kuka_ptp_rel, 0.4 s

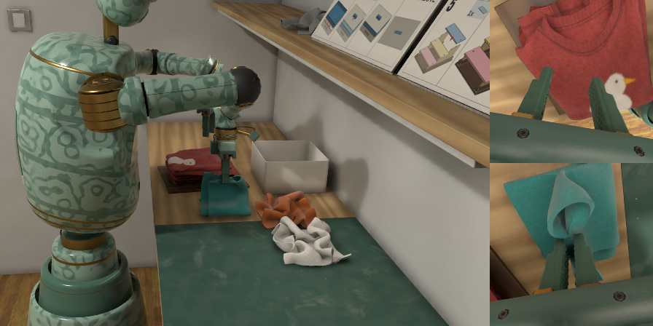R joints 109 -3 -115 94 -106 84 -108, 408 39 95, 0 -11 -99, -5 -99 11, 8. L joints 81 69 -72 129 123 -116 66, 394 296 162, 0 0 -100, -50 -87 0, 41. Torso joints 271. Base. Camera 135 -1417 693, 21 92 -35, 98 -20 5

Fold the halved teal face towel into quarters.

R: PTP_REL {A1 -4.06, A2 -7.10, A3 -3.02, A4 -9.20, A5 0.06, A6 0.89, A7 -2.30}
R: GRIP(4.4)
